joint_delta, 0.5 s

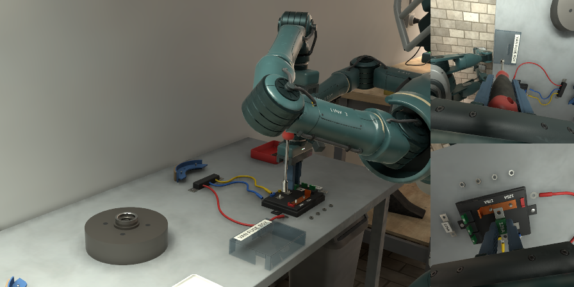R joints 95 11 -104 96 -86 77 -96, 403 20 66, -1 -1 -100, -1 100 -1, 17. L joints 129 64 -89 126 -54 108 151, 291 244 311, 0 0 -100, 99 -12 0, 34. Torso joints 345. Base. Camera -339 1278 652, 60 -74 -31, -77 -64 2

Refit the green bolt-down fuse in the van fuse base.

R484458496466486491512494 L500501500500500500500466 B500500500
